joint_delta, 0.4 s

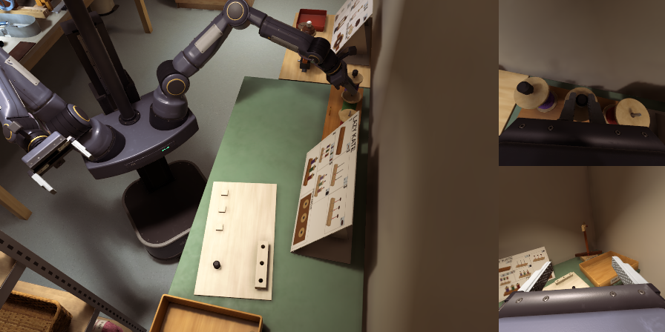R joints 2 -22 -6 135 115 25 42, 432 -218 400, 94 32 -7, 32 -94 -9, 110. L joints 77 38 47 65 116 -38 31, 454 762 181, 41 52 -75, 79 -62 0, 21. Torso joints 494. Camera 1125 -69 1089, -52 28 -81, 54 84 -6

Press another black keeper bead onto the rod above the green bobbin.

R500501502500503499498500 L496513484509483522519479
